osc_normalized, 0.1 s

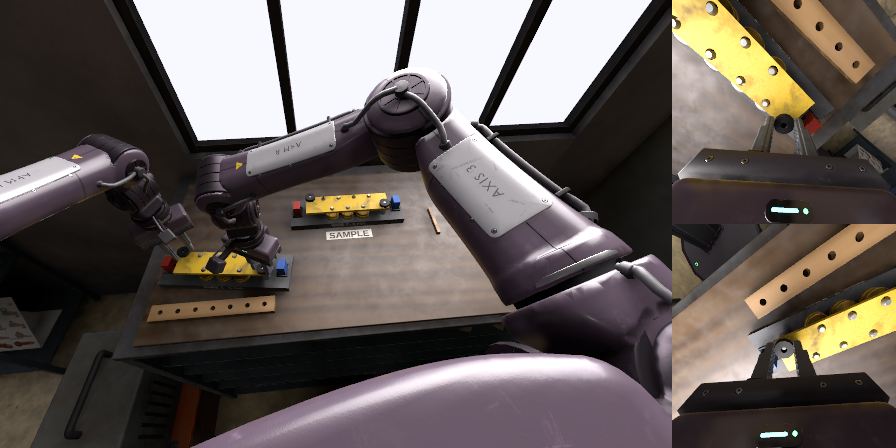R 485 43 88, 0 0 -100, 65 76 0, 26. L 597 224 88, 0 0 -100, -33 95 0, 28. Base. Camera 129 -22 661, 58 -20 -79, -32 -95 0

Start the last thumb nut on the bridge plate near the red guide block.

[0.000, 0.000, 0.000, 0.000, 0.000, 0.000, 1.00, 0.000, 0.000, 0.000, 0.000, 0.000, 0.000, 1.00, 0.000, 0.000, 0.000]
